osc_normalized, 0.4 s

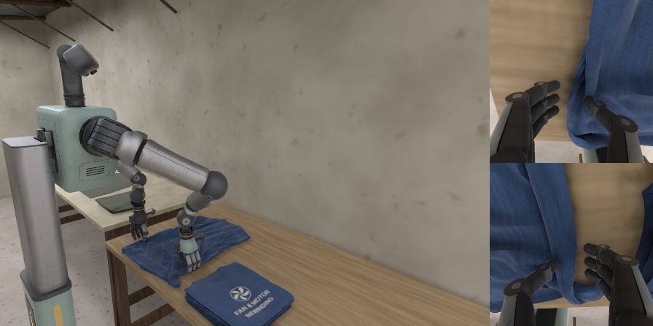R 372 -169 32, 0 1 -100, 1 -100 -1, 40, tips 0 -30 145, 23 28 147, 0 28 147, -23 28 146. L 361 230 31, 0 -2 -100, 1 -100 2, 37, tips 0 29 145, 23 -26 147, 0 -26 147, -23 -26 147. Base. Camera -305 -1176 804, 69 68 -24, 70 -71 1

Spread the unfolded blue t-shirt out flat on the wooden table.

[0.003, 0.005, -0.059, 0.000, 0.000, 0.000, 0.36, 0.000, 0.000, 0.000, 0.000, 0.000, 0.000, 0.000, 0.000, 0.000, 0.000, 0.000, 0.000, -0.007, 0.004, -0.060, 0.000, 0.000, 0.000, 0.41, 0.000, 0.000, 0.000, 0.000, 0.000, 0.000, 0.000, 0.000, 0.000, 0.000, 0.000, 0.000, 0.000, 0.000, 0.000]
